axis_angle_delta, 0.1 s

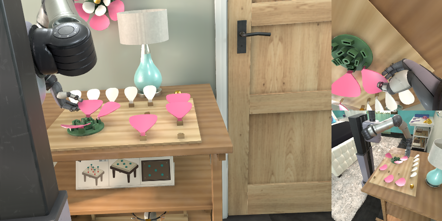R 484 -67 868, -14 -95 -27, 29 23 -93, 18, tips 12 24 104, 17 55 106, 3 54 105, -11 54 102. Base. Camera -649 -340 1237, 94 -3 -35, -6 -100 -7

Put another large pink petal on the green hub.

position: 0.3 2.1 0.8; rotation: 0.22 -0.81 -0.55 0.2; gripper: 1.8; thumb: 0.1 -0.1 0.0; index: 0.0 0.0 0.0; middle: 0.0 0.0 0.0; ring: 0.0 0.0 0.0
